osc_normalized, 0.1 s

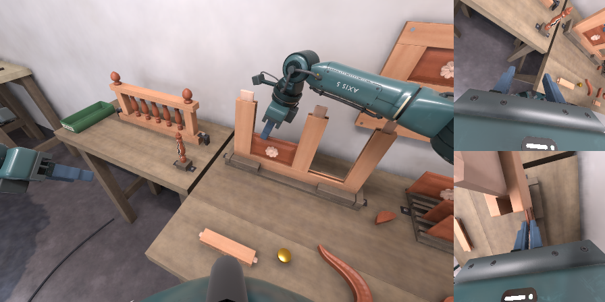R 581 -113 146, 12 23 -97, 90 -43 0, 5. L 392 321 176, 44 -44 -79, -26 -90 35, 58. Base. Head 0 42. Camera 113 0 501, 74 0 -67, 0 -100 0

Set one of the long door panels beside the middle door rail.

[0.003, 0.000, -0.001, 0.000, 0.005, -0.001, 0.56, 0.000, 0.000, 0.000, 0.000, 0.000, 0.000, -0.05, 0.000, 0.000, 0.000, 0.000, 0.000]
